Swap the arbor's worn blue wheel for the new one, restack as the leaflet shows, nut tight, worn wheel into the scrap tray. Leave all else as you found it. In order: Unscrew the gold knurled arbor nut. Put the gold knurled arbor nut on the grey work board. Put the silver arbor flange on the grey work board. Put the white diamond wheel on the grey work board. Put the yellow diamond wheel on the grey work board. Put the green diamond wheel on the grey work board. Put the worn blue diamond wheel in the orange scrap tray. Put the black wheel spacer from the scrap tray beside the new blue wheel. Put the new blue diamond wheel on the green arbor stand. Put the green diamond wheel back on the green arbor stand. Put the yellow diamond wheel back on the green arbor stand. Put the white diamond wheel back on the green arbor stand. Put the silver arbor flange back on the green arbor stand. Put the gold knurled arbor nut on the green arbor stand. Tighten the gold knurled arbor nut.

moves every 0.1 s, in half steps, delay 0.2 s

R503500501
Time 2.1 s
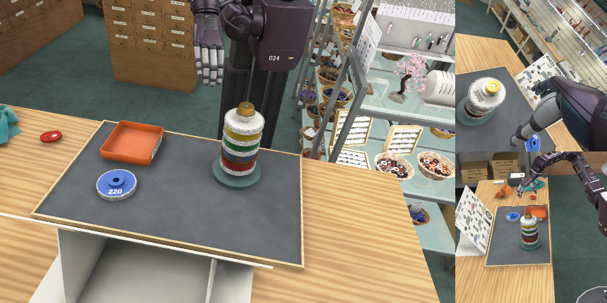C542 R498588417500600500521500402081t513490603i518589604m503589605r489590602l476588586e456551495

hold
R496498501499502498500
R488496503499504496500
R480496504500506494500
R472498505498506490500e481520516
R466500507499508487500e477524522
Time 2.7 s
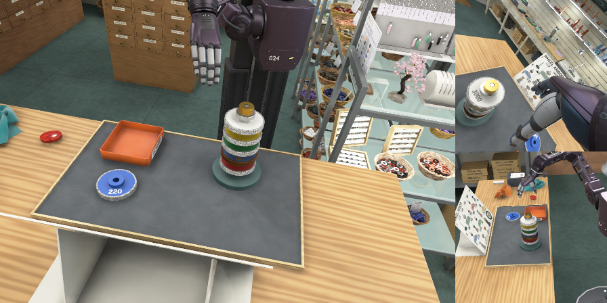C542 R497587417502600499519499402081t513490603i518589604m503589605r489590602l476588586e455552496

R462502508498510484500e473534524
R461506509499510481500e471542524
R460510507500510478500e470550521
R462514507499508477500e470558516
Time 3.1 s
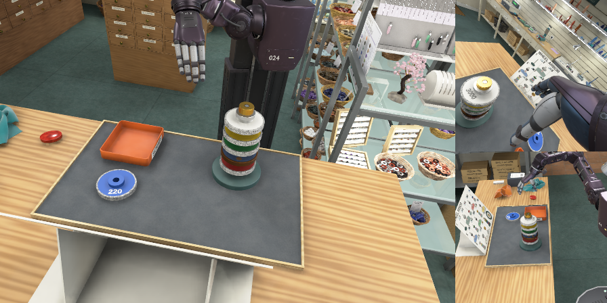C542 R489588418513599498513496401081t513490603i518589604m503589605r489590602l476588586e451557500

R469522504500506474500e471564514
R481526501502504471500e474570506
R494530496501500470500e479574496
R509530490501494470500e484578483
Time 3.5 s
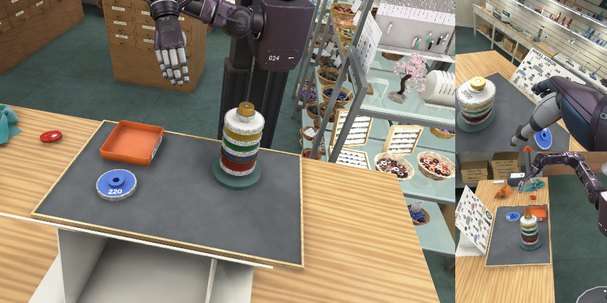C542 R482591419531595497507494400081t513490603i518589604m503589605r489590602l476588586e444569504

R526530485501490470500e491578471
R544526480502486471500e497572456
R563518475502480473500
R581510472502474478500
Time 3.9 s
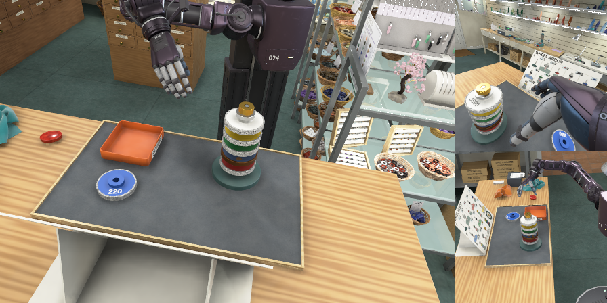C542 R485597417552586499510493401081t513490603i518589604m503589605r489590602l476588586e441585501

R595500473499472481500
R607488477497470486500e537530419
R616476484495466493500e536488428
R622466492493464499500e538464429
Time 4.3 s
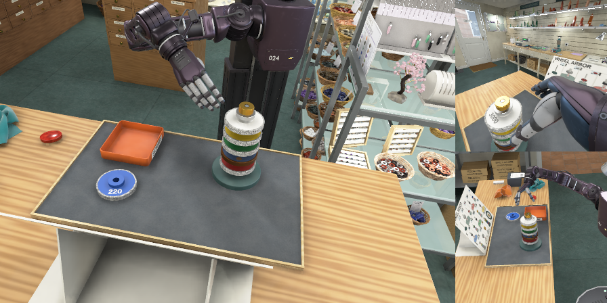C542 R506598411564576513530491405081t513490603i518589604m503589605r489590602l476588586e448601481

R622460499493466503500
R621454506490468508500
R615452512489470515500
R605452521487472520500e549408461
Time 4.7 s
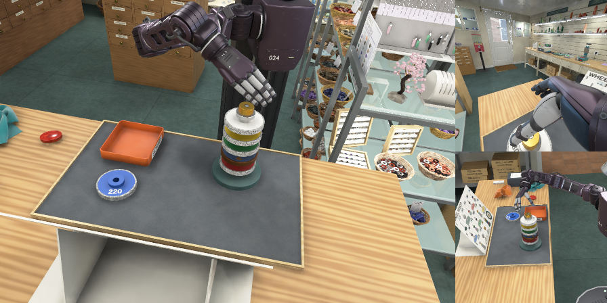C542 R531590411557578524553487416081t513490603i518589604m503589605r489590602l476588586e459595464

R597452526484474524500e542384481
R584450531482480524500e545390489
R573456531482484526500e550410491
R560462526481488527500e549414500
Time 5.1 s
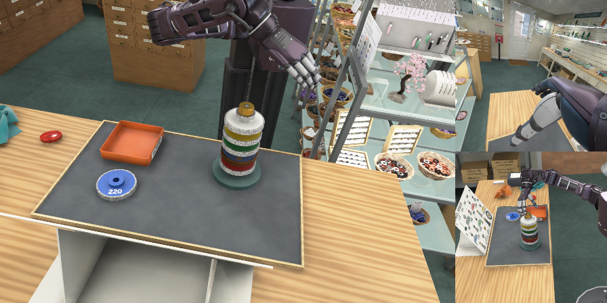C542 R549582415541588525569489428081t513490603i518589604m503589605r489590602l476588586e468581458

R550464523481490527500e546420508
R541466522482494524500e542426513
R532468522484498524500e538432519
R523472519483500522500e533440523
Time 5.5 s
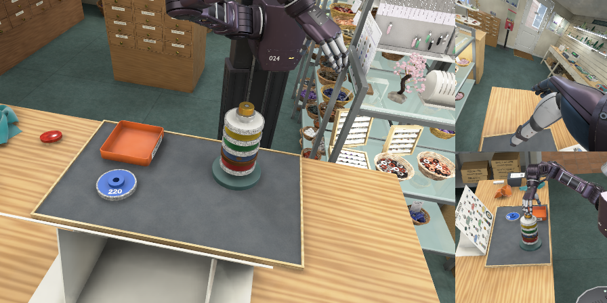C542 R561574420519597515577495436081t513490603i518589604m503589605r489590602l476588586e481559458

R517476515484500519500e527450524
R513480512487500516500e523458521
R510484509490500513500e518468519
R507486506493502509500e512476515
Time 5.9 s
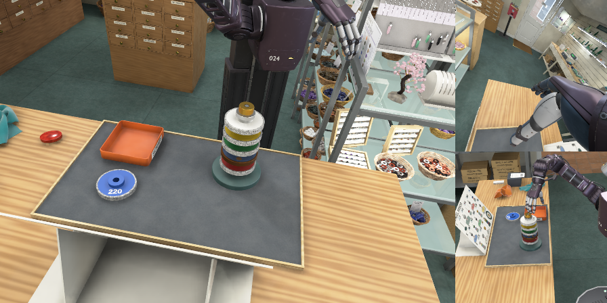C542 R564569422506600505577498436081t513490603i518589604m503589605r489590602l476588586e486550462

R504490505496502506500e508484510
hold
hold
hold
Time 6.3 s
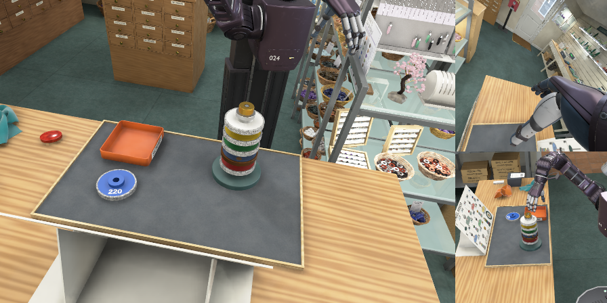C542 R564567423500600500577500436081t513490603i518589604m503589605r489590602l476588586e489545465

hold
hold
R504498505
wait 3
R503500501 B500499499
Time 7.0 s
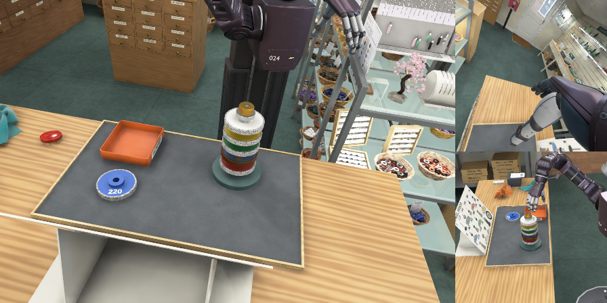C542 R564567423500600500577500436081t513490603i518589604m503589605r489590602l476588586e489544465

B499496490
B498490474
B496483457
B495478443
B494475435
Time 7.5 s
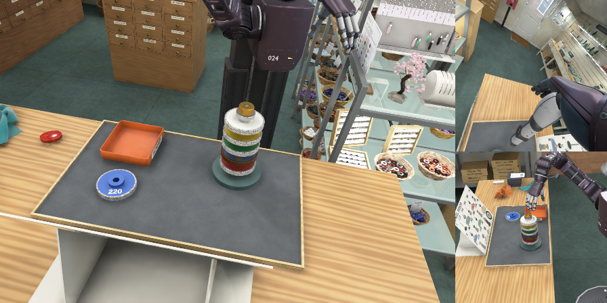C542 R560567423500600501574500433081t513490603i518589604m503589605r489590602l476588586e485544467

B494474432
B494474435
B495478443
B496483456
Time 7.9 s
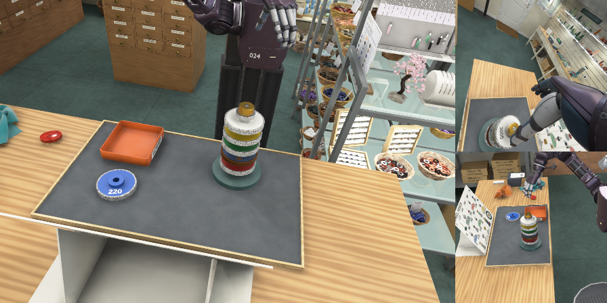C542 R526567424501600500561500421081t513490603i518589604m503589605r489590602l476588586e461544481

B497489471
hold
hold
hold
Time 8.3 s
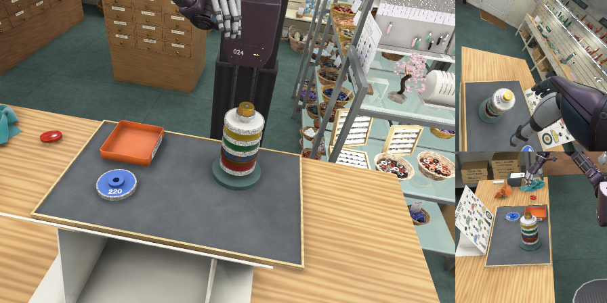C542 R502567430501600500550500413081t513490603i518589604m503589605r489590602l476588586e447544494

hold
hold
hold
hold
